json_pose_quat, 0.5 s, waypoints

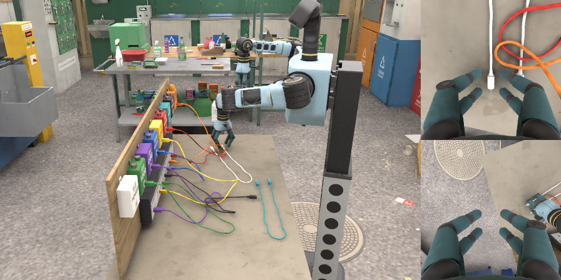R 401 -332 1116, 2 0 -100, 0 100 0, 30, tips 18 -23 131, 19 24 131, -19 23 131, -19 -24 131. L 445 -122 878, 1 -2 -100, 80 60 0, 30, tips 19 23 131, 19 -23 131, -19 -23 131, -19 23 131. Base. Camera -51 1533 1657, 29 -87 -40, -95 -32 -1
{"right": {"position": [0.401, -0.332, 1.116], "rotation": [0.011, 0.002, 1.000, 0.000], "gripper": 0.030, "thumb": [0.018, -0.023, 0.131], "index": [0.019, 0.024, 0.131], "middle": [-0.019, 0.023, 0.131], "ring": [-0.019, -0.024, 0.131]}, "left": {"position": [0.445, -0.122, 0.878], "rotation": [0.008, 0.449, 0.893, -0.004], "gripper": 0.030, "thumb": [0.019, 0.023, 0.131], "index": [0.019, -0.023, 0.131], "middle": [-0.019, -0.023, 0.131], "ring": [-0.019, 0.023, 0.131]}, "base": [0.000, 0.000, 0.000]}

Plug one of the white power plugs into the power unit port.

{"right": {"rotation": [0.012, 0.002, 1.000, 0.000], "ring": [-0.019, -0.023, 0.131]}, "left": {"position": [0.436, -0.108, 0.866], "rotation": [0.010, 0.449, 0.894, -0.004], "index": [0.019, -0.024, 0.131], "middle": [-0.019, -0.024, 0.131]}}
